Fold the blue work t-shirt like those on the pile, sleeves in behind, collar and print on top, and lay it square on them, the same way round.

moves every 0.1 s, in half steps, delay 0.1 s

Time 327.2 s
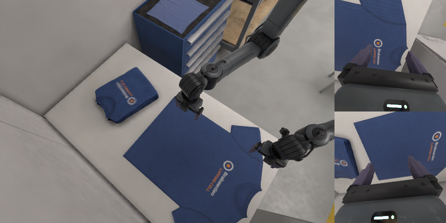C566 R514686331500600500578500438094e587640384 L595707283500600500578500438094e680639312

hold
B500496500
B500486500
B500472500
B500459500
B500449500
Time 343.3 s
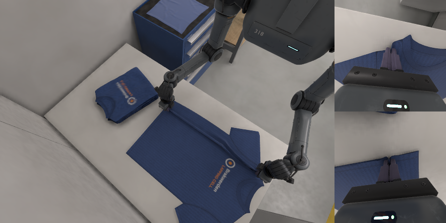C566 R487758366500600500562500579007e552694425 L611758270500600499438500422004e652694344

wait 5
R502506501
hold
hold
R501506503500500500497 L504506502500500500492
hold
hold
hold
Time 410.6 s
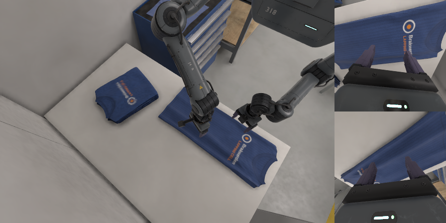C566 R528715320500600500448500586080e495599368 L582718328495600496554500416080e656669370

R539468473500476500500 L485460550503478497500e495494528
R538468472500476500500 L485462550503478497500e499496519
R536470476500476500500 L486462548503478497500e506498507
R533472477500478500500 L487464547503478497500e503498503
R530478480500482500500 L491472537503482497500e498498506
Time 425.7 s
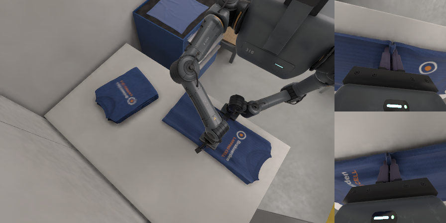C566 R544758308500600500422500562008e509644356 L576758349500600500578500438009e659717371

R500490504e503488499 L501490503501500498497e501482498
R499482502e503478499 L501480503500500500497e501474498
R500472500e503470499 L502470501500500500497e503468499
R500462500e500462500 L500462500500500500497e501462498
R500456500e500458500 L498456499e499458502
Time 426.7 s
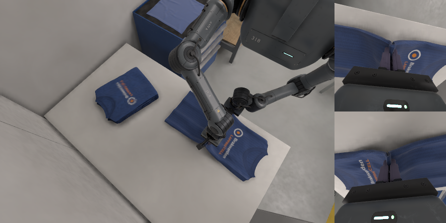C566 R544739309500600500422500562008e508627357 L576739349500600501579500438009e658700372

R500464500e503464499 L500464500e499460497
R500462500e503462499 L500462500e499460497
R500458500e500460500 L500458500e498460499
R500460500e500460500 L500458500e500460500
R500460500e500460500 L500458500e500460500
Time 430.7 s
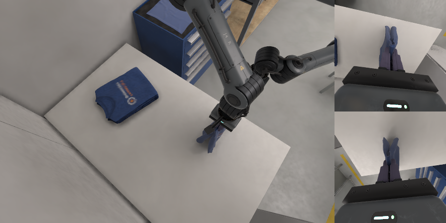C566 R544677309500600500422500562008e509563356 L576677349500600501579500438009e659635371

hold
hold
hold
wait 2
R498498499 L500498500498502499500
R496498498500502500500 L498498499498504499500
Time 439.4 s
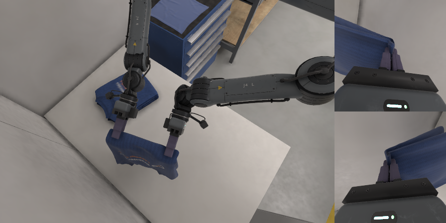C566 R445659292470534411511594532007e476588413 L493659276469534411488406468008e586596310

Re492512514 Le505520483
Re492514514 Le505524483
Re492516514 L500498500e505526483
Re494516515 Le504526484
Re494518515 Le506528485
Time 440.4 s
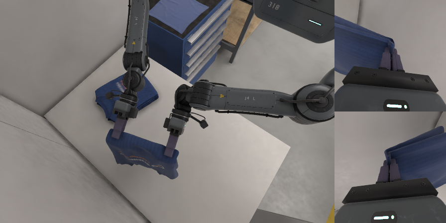C566 R445658292469534411511594532007e472596420 L493658276469535411488406468008e589611302

Re497520512 Le504532491
Re497520512 Le503532493
Re497522512 Le503532493
Re497522512 Le502532494
Re498522510 Le502532494
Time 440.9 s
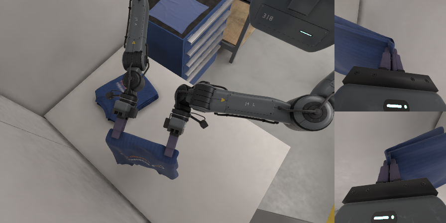C566 R444658293469534411511594532007e471602423 L493658276469534411488406468008e591620299

Re498522510 Le502532494
Re498522510 Le502532496
Re499522508 L500500500497500501500e499532497
Re499524508 Le499534497
Re499526508 Le501538498
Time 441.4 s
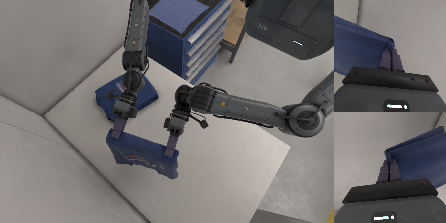C566 R445659293469534411511594532007e471608426 L493659276469534411489406468008e591629298

Re499526508 Le501538498
Re499526508 Le498536499
Re500526506 Le498536499
Re500528506 Le497536501
Re500528506 Le497536501
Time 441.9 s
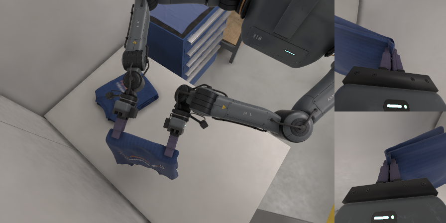C566 R445659293469534411511594532007e471615428 L493659276469534411489406468008e591640297

Re500526504 Le497536501
Re500528504 Le495536502
Re500530504 Le495536502
Re501528503 Le495534502
Re501524503 Le495530502
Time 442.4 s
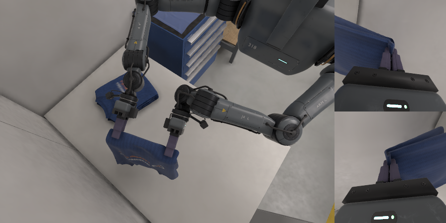C566 R445659293470534411511594532007e471622429 L493659276469534411489406468008e590650298

Re502522501 Le495526502
R500500500500500500500e500520500 Le497522503
Re500518500 Le497520503
Re500518500 Le497518503
Re500516500 Le497516503
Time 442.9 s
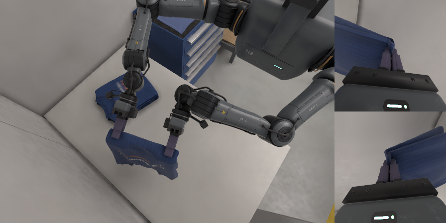C566 R445658293470534411511594532007e471628430 L493658276469534411489406468008e588657299

Re500514500 L500502500e497514501
Re500512500 Le497514501
R498502499
Re500510500 Le497508501
R500500500
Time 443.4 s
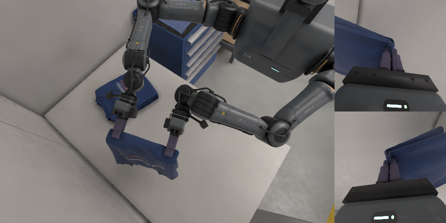C566 R444659292470534411511594533007e472631430 L493659276469534411489406468008e588661299

Re500510500 Le499508502
hold
hold
L498500499500500500500
hold
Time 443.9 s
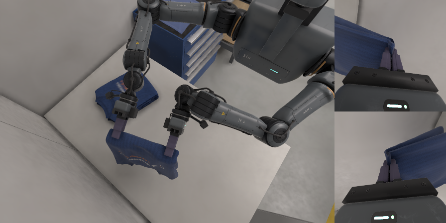C566 R445658293470534411511594532007e472633430 L493659276469534411489406468008e587662300

L500500500
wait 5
B500497500
B501486500
B501475500
B501473500
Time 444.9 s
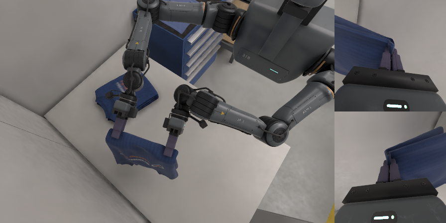C566 R444659293470534411511594532007e470633431 L492659277469534411488406468008e585662301

hold
B500498496
L511500489 B500502486
B500502472
B500500459
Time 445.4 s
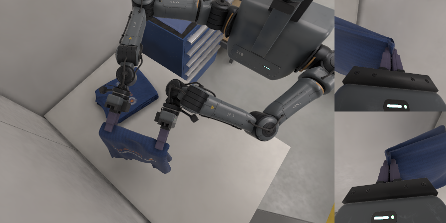C566 R436659300468534412512594532007e465633438 L484659283468534412488406468008e578662305

B500500448
B500500439
B500500432
B500500428
B500500426
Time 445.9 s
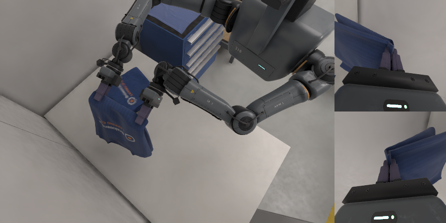C566 R419659337451534420518594529007e475633465 L462659310450534420482406471008e559662312

B500500427
B500500430
B500500435
B500500443
B500500453
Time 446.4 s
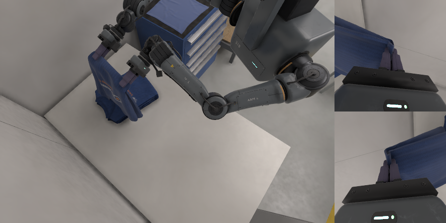C566 R408659385432534435524594524007e497633497 L444659348432534435475406477008e536662328

B500500465
B500500477
B500500490
hold
hold
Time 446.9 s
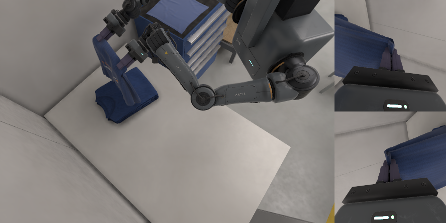C566 R408659413424534445527594520007e509633509 L438659372424534445472406480008e528662336

B500500499
hold
hold
hold
hold
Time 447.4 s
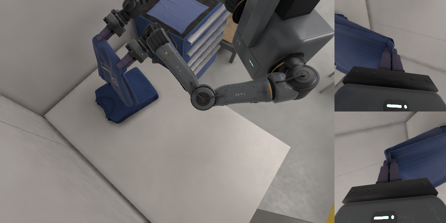C566 R408659413424534445527594520007e509633509 L438659372424534445472406480008e528662336

hold
hold
hold
hold
hold
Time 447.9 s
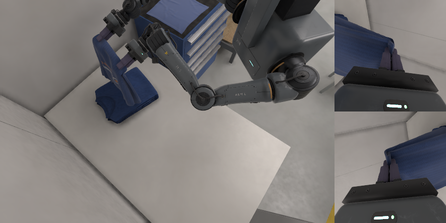C566 R408659413424534445527594520007e509633509 L438659372423534445472406480008e528662336

hold
hold
hold
hold
hold
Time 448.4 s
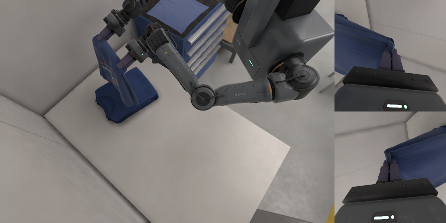C566 R408659413424534445527594520007e509633509 L438659372423534445472406480008e528662336

hold
hold
hold
hold
hold
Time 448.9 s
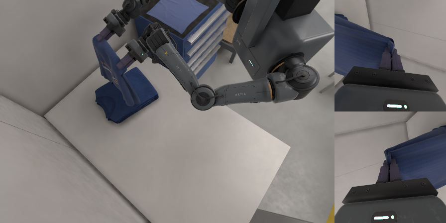C566 R408659413424534445527594520007e509633509 L438659372423534445472406480008e528662336

hold
hold
hold
hold
hold
hold
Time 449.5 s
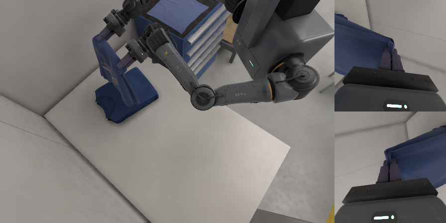C566 R408659413424534445527594520007e509633509 L438659372423534445472406480008e528662336

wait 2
R498500499
R496500498 L497500497500498500500
R493500497 L494500493
R490498494497500501500 L490498492
R487498490 L487500490497500501500
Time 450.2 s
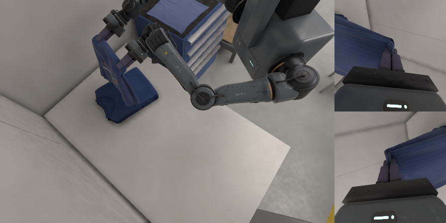C566 R407659413424534445528594520007e509633509 L437659371424534445473406480008e528662336

R485500489497500501500 L485500489
R481500488 L481500488497502503500
R478502484497500503500 L478500486
R475500481 L475500481498500504500
R472500479497502503500 L472500479498500504500
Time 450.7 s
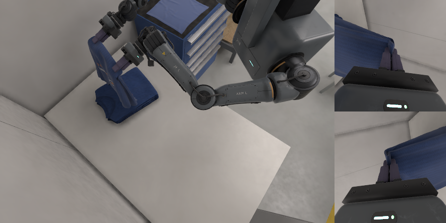C566 R402659409423532444526595518007e506634505 L433659368423532444474405482008e527657334

R470500479497502503500 L470500479497502503500
R469502481498502504500 L470500479497502503500
R470500479498502506500 L470502479497502503500
R470502479496502505500 L468502478497502503500
R470504479 L469502476497504503500
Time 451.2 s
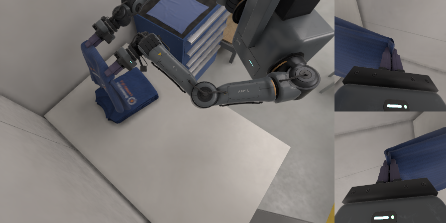C566 R394659403422528445523596517007e501635497 L424659362422528444477404484008e527650331

R470502479497502503500e482500464 L470502479498504504500
R468500478496502505500 L470502479498502504500
R470502479496502505500 L470502479496502505500
R470504479 L472504479496504505500
R470504479497502503500 L472502479
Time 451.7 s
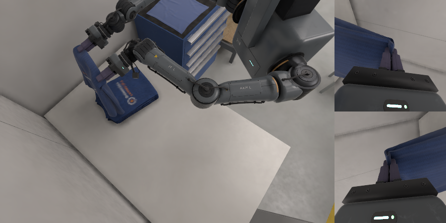C566 R386660398420524445520597514007e497637487 L416660356420524445480403487008e526645330

R470502479496502505500 L470502479498502504500
R470504479498502506500 L469502481497504503500
R469504476498502506500 L468504478497504503500
R467504475496502505500 L467506475498504506500
R463504474496502505500 L463506474498506506500
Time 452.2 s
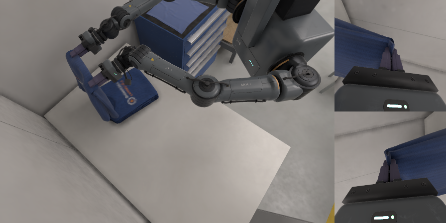C566 R378661392419521445517598512007e493640476 L408661351418521447482402489008e526642332

R461506473496504505500 L462506471496506505500
R462506471496504505500 L464506472496506505500
R465508475497504503500 L467508475498506506500
R472508479497502503500 L472510479498506504500
R479512487498502504500 L480512485497504503500
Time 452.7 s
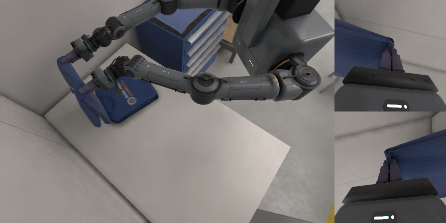C566 R367663384417516447514599508007e491645458 L397663343415516450487401492008e526643335

R492516494 L492516494
R502522501 L501522503500500500500
R511528511500498500500 L511528509501498498500
R518530514501496498500 L518532514501496498500
R523526518502498496500 L522526516501496498500
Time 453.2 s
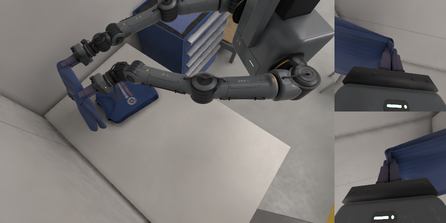C566 R366668383417515447512599508007e491649453 L396668341414515451487401493008e526646337

R525520519502498496500 L525520519502496496500
R526514520e502492553 L526514520503496497500
R528514521501498498500 L528514521502496496500
R528514521502498496500 L528514521502496496500e500500496
R528514521502496496500 L528516521
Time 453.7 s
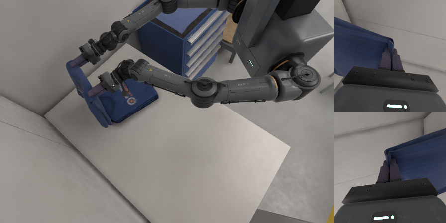C566 R373674388418518446515598510007e492648468 L403674347416519448484402490008e526648333

R526514520502496496500 L526514520501496498500
R526518520502498496500 L527516518502494496500
R526518520502498496500 L526518520502496494500
R526518520502496496500 L526518520502496494500
R526516520502496496500 L525518519502496496500
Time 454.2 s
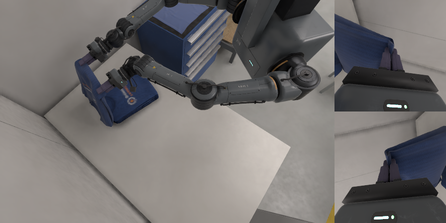C566 R380679394420522444518597513007e494647479 L411679352419522446481403488008e527650332

R525518519502498496500 L526518520503498497500
R525520519502500496500 L527520518503498497500
R525520517502500496500e507496525 L525518517502498496500
R525520517502500496500 L523522518
R525520519502500496500 L523520518501498498500
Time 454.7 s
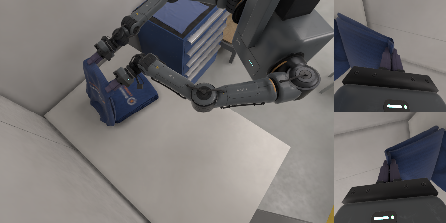C566 R388684399422526443521596515007e497647488 L418684357421527445478404485008e527655331

R525522519502500496500 L525522517502498496500
R523522518502500496500 L525522519502498496500
R524524516 L524524516503498497500
R524524516503500497500 L523524518503500497500
R524524516503498497500 L524524516502500496500
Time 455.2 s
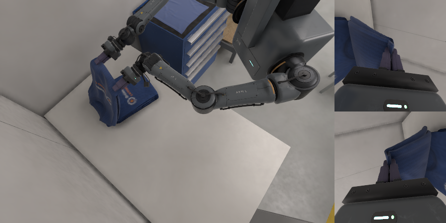C566 R394689403423529444524596517007e500648495 L424689362423529444476404483008e528660331

R522520516502498496500 L522522516502498496500
R520520515 L518520514
R516518513501500498500 L516520513501500498500
R513518510 L515516511501500498500
R512514507501500498500 L512514507501500498500
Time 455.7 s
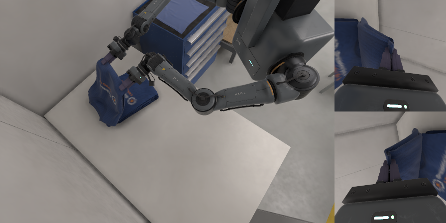C566 R400696408424533444526594519007e502649500 L430696367424533444474405481008e529665332

R510512508 L508512506501500498500
R506508507 L507510505
R503506503501500498500 L505506504
R502502501 L503504503
R502500501
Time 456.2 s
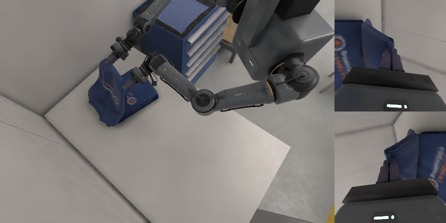C566 R402699410424534444527594520007e503650502 L433699368424534444473406480008e530667332

hold
R500500500
hold
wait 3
R502502501 L502500501501500498500
R503504503500502500500 L504502502
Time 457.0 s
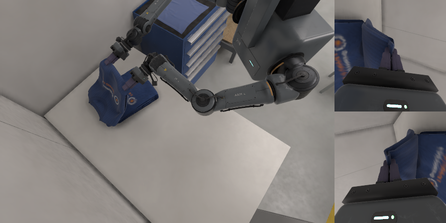C566 R403699410424534444528594520007e504650502 L433699368424534444473406480008e530668332

R505508504e501496503 L506508502
R508510506 L508512506
R511512509 L511514509501500498500
R514518512 L515516511
R519524512501500498500 L519522512
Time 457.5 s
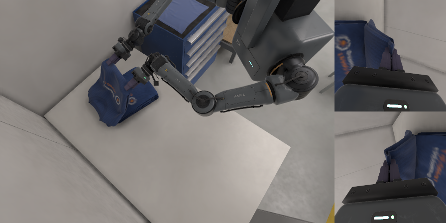C566 R404701411424534445528594520007e504650503 L435701370424535445472406479008e530670332

R522526514 L522524516501500498500
R522526516 L523528518
R523530518501500498500 L523530518501500498500
R524532516 L524530516
R524530516499500497500 L524530516501500498500
